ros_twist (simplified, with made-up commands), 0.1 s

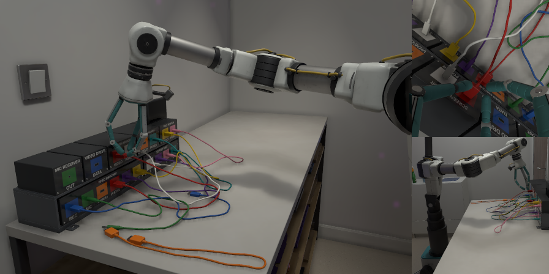R 720 -156 139, 29 -2 -96, -14 99 -6, 22, tips 0 -21 199, 14 9 198, -5 13 197. Base. Camera 199 548 393, 37 -89 -25, -93 -38 -1

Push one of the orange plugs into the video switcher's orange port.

twist: {linear: {x: -0.118, y: 0.141, z: 0.012}, angular: {x: 0.01, y: -0.01, z: -0.09}}
gripper: {position: 0.030}
thumb: {thumb_x: 0.000, thumb_y: 0.000, thumb_z: 0.000}
index: {index_x: 0.024, index_y: 0.009, index_z: 0.005}
middle: {middle_x: -0.046, middle_y: -0.005, middle_z: 0.010}
cmd_vel: {linear: {x: 0.000, y: 0.000}, angular: {z: 0.00}}
